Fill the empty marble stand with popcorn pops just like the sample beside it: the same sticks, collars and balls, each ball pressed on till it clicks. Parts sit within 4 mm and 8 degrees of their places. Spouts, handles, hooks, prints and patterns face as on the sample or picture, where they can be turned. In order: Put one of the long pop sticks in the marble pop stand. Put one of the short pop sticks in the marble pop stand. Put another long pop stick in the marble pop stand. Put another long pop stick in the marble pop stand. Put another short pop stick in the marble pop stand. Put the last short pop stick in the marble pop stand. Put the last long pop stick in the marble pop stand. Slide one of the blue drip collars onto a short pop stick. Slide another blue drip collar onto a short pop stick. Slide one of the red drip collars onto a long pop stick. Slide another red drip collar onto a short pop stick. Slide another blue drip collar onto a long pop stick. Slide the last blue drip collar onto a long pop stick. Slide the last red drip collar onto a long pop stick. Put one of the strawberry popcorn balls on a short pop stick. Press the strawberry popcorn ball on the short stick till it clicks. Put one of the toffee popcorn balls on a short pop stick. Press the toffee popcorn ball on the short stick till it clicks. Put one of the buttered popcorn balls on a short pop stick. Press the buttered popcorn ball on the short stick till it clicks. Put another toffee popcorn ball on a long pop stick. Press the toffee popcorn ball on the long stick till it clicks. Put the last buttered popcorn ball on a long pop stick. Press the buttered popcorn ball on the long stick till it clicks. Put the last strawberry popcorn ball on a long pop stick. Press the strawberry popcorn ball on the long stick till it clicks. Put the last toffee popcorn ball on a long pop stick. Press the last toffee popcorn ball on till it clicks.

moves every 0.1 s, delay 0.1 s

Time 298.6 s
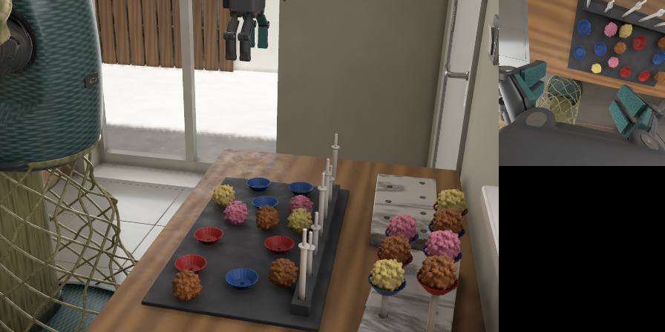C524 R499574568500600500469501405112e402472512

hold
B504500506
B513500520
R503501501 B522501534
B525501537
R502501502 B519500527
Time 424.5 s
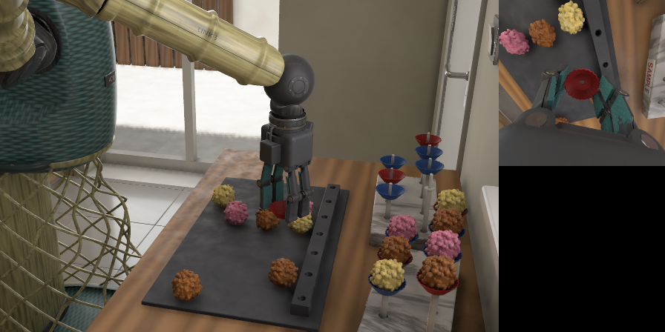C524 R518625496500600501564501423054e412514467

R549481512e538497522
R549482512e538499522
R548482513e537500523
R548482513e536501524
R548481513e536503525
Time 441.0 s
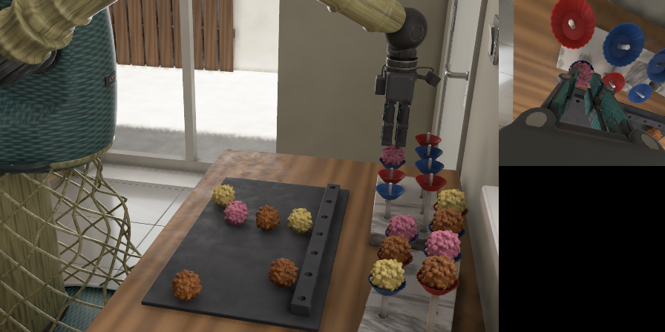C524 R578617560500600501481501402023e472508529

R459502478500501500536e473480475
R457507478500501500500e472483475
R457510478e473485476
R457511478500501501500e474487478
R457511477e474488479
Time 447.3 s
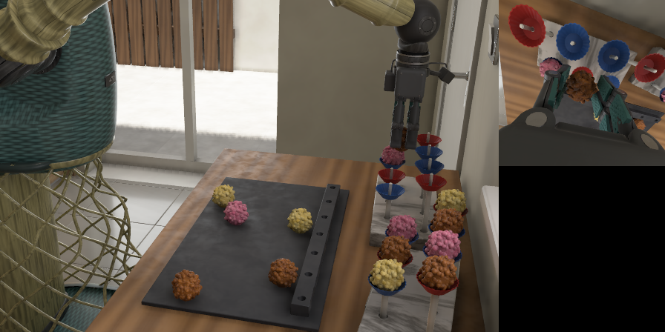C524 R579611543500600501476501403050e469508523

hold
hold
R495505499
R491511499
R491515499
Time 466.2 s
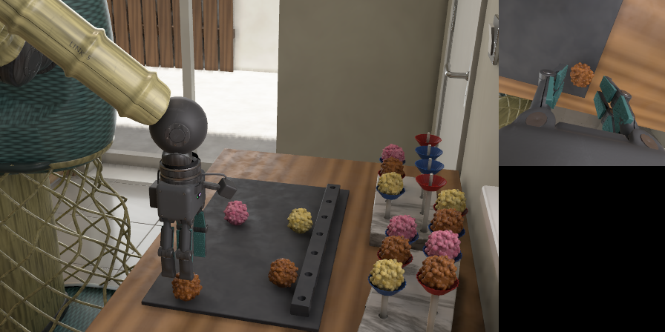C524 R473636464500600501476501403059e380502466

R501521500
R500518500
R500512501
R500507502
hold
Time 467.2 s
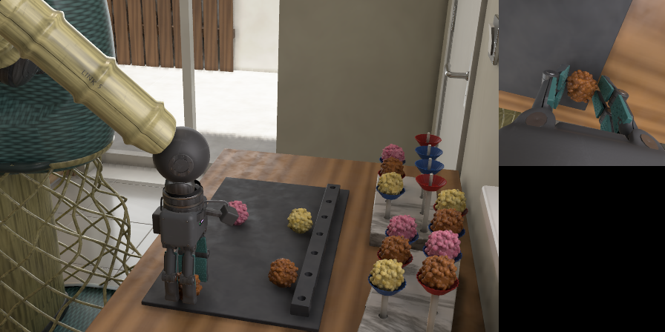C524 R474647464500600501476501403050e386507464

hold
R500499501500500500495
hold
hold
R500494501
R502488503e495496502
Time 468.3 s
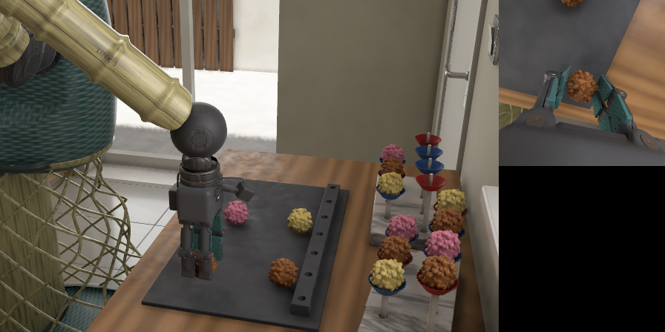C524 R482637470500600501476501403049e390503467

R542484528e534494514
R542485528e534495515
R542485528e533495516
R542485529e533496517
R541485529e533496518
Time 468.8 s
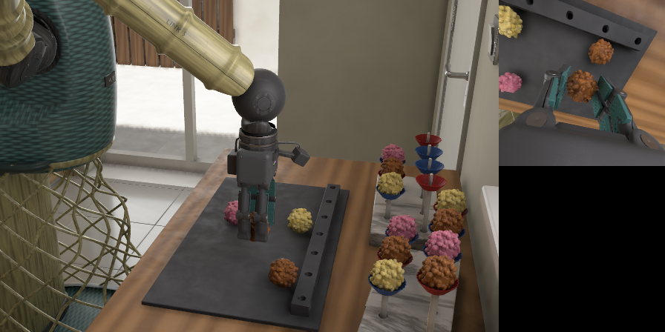C524 R505629485500600501476501403049e410499476

R541484528e533497519
R542485527e532498519
R542485528e532500520
R542485528e531501521
R542485528e531501522
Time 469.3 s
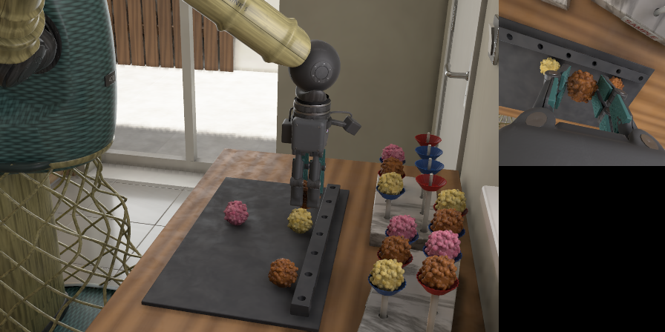C524 R529620501500600501476501403049e429498487

R541485528e531502523
R541485528e530503524
R541485528e530505524
R542484528e530506525
R542485528e530508526
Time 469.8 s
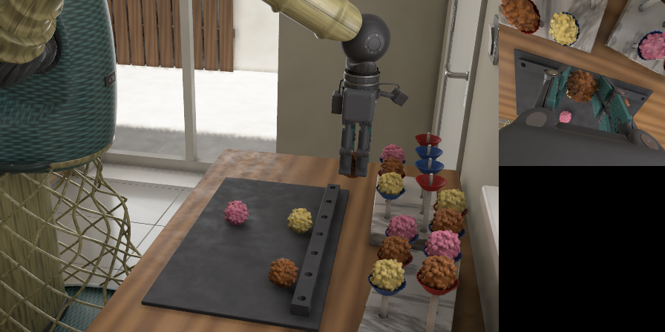C524 R552612516500600501476501403049e446499500

R541486528e529510527
R541485528e529511528
R542485528e529513528
R542485528e530515530
R542486528e530517532
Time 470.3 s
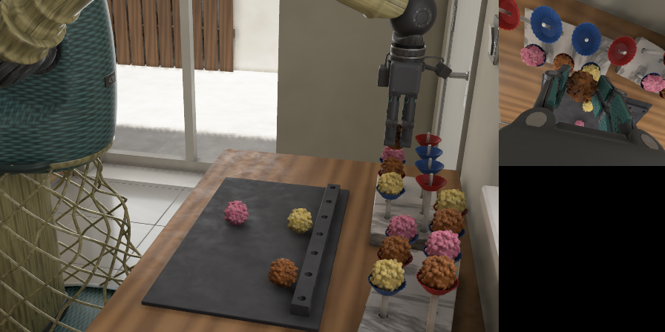C524 R575604532500600501476501403049e463505516

R541487528e529520533
R537491526e527521531
R531496521e523522526
R520501514
R510505507
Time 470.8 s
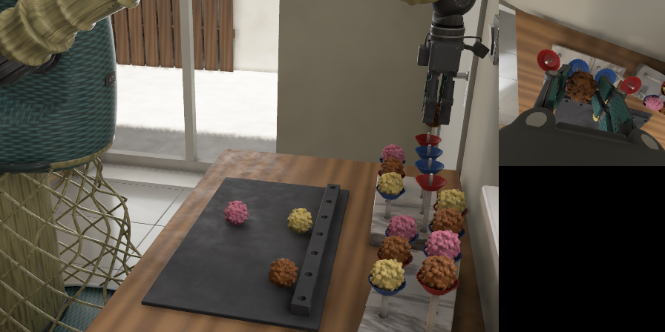C524 R596598546500600501476501403049e479517533

R504503502
hold
hold
hold
hold
hold
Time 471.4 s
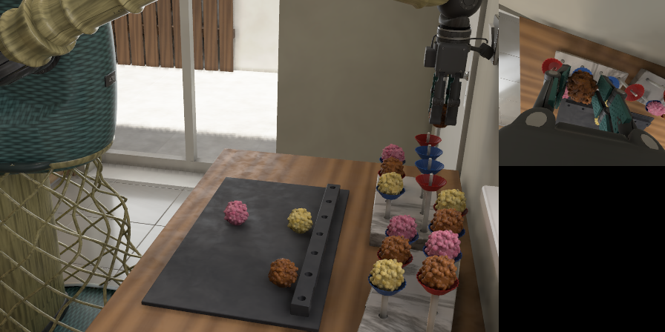C524 R599599548500600501476501403049e481520535

R499500499
hold
hold
hold
R496505501
R492511501
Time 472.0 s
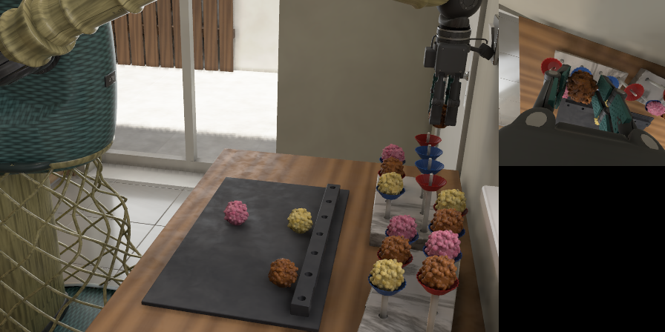C524 R599599547500600501476501403049e481520535

R490516500
R492519500
R496518501
R499515501
R499514500
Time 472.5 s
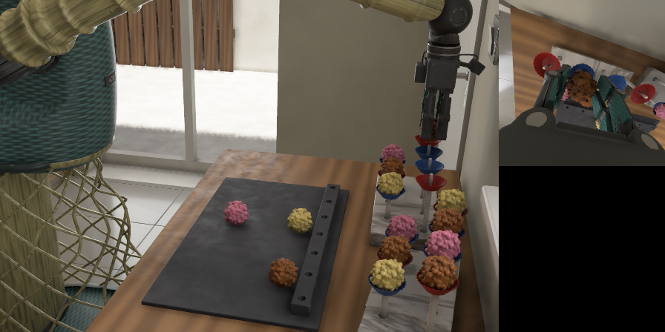C524 R595608547500600501476501403049e480519533

R499514500
R500511500
R500508500
R500504501
R500502501500500500510
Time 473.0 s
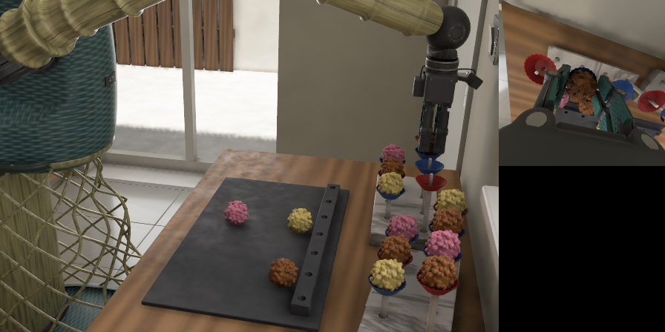C524 R595615547500600501476501403049e481522532

R500500500500500500507
hold
hold
R499498501
R499492501
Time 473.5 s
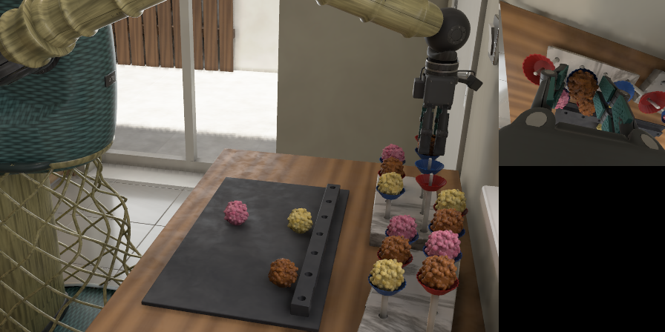C524 R595615547500600501476501403057e481522532

R500485500
R500481500e496494499
R499481501e496494498
R500488500
R500496500
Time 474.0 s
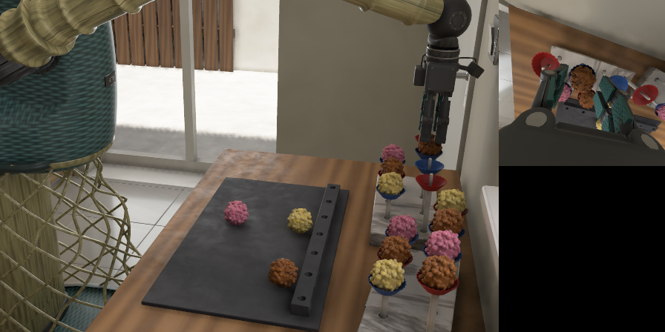C524 R595608547501600501476501403057e480519532

hold
R500500501500500500461
hold
hold
R500500500
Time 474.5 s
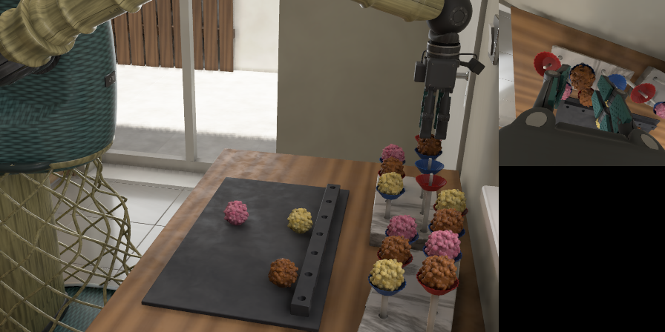C524 R595607548500600501476501403040e479519532

hold
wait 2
R500501500
R500504500
R500506500
R500507501
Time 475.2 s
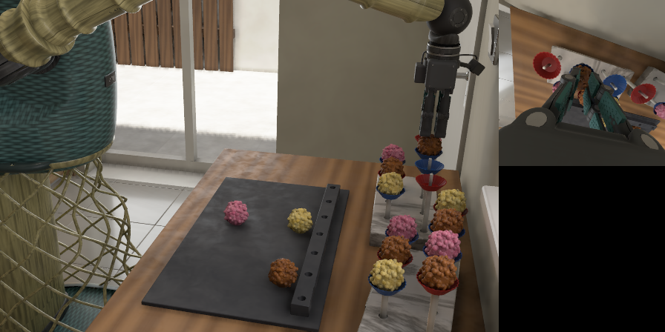C524 R595608547500600501476501403018e480519532

R499509501
R500512500
R500512500
hold
hold
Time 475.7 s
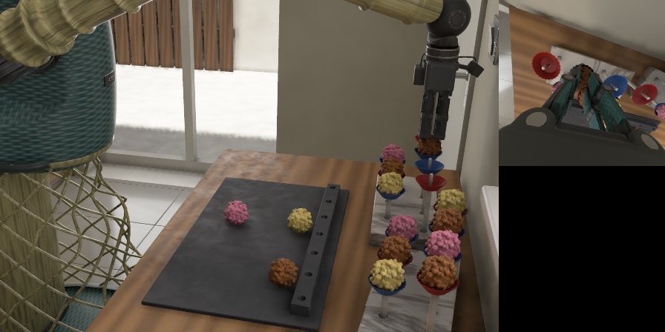C524 R595608547501600501476501403018e480519532

R500506500500500500505
R500500500
R500495500
R498490499
R489486496
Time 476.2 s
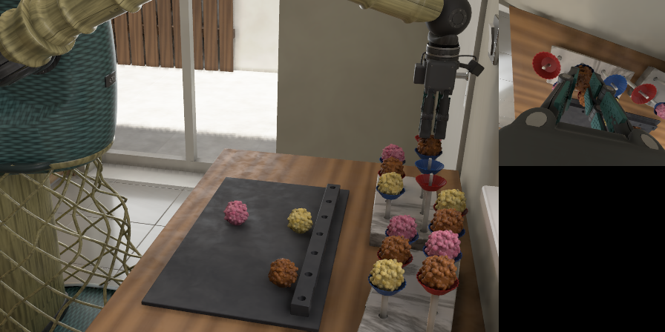C524 R595607547501600501476501403023e479518533

R479486493
R468494488e476476477
R459505485500500500536e472476472
R456513483e472479472
R457516484500500501500e474484474
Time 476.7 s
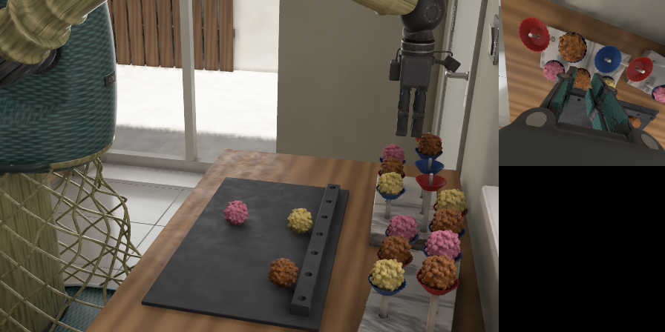C524 R579605541501600501476501403037e469507523

R457519484
R457521484
R457521483
R457520484
R458520485e477494479
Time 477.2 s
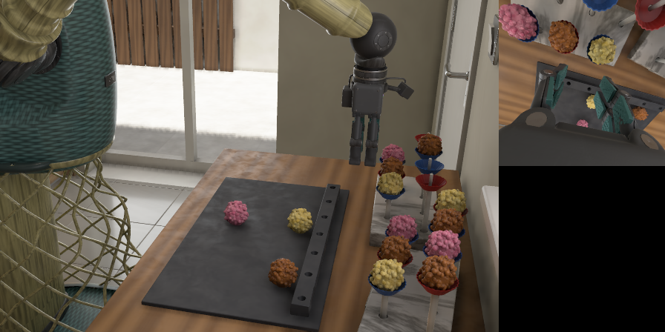C524 R555617532501600501476501403059e454499510

R458520484e477496478
R458521484
R460522485
R465522488
R473519491
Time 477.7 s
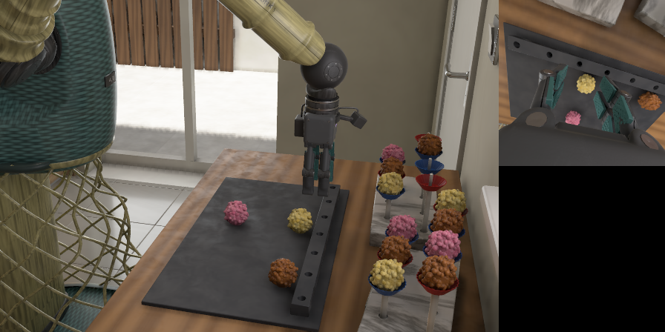C524 R532629523501600501476501403059e442496500

R484515494
R492511497e499505494
R497506499e500504496
Re501501499
R500499501
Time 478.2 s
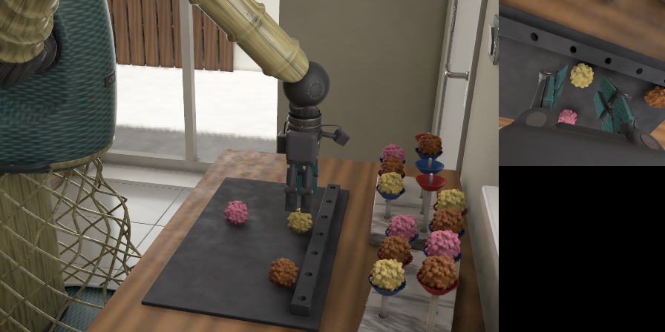C524 R526635521501600501476501403059e440497497

hold
hold
hold
R501506500
R501513500
R501519500
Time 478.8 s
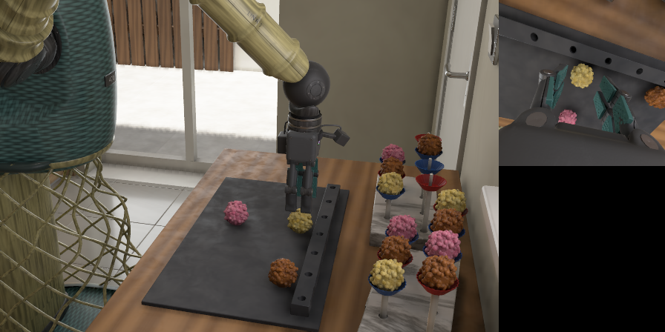C524 R526636521500600501476501403059e441497497

R501520500
R500517500
R500512500
R500506500
R499503500
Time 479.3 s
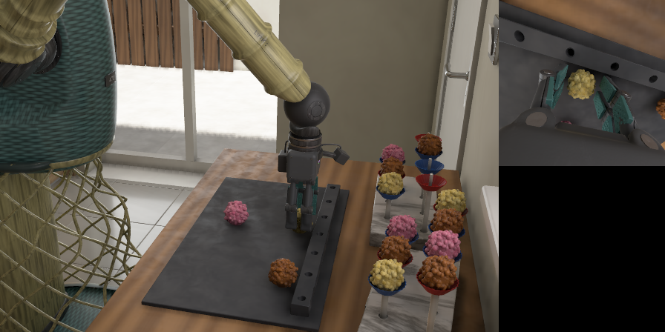C524 R526646521500600501476501403059e446501498

hold
R500500501
R500499501500500500487
hold
hold
